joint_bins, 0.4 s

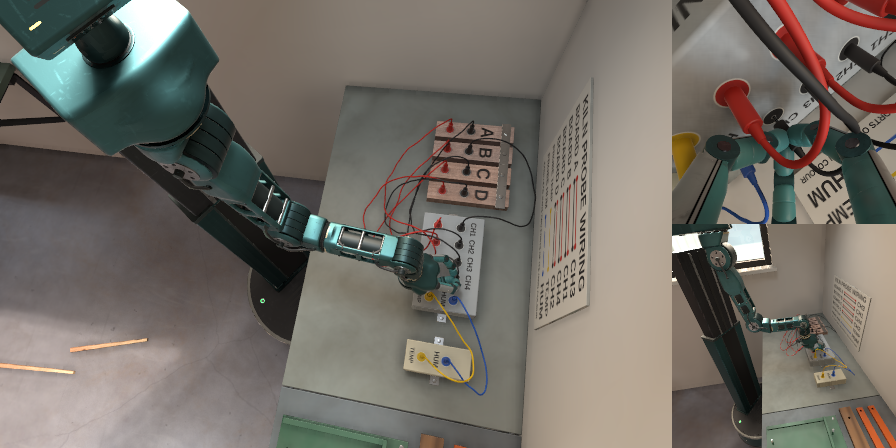R joints -28 6 86 -4 -85 -26, 457 234 83, 47 52 -71, 36 63 70, 2, tips 0 -4 150, 10 6 151, -10 6 150. Torso joints 825. Base. Camera 550 -42 1247, -33 15 -93, 70 70 -14

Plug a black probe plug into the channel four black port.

128 128 123 128 133 128 36 128 126 128 128 128 128 128 128 128 128 128 128 128
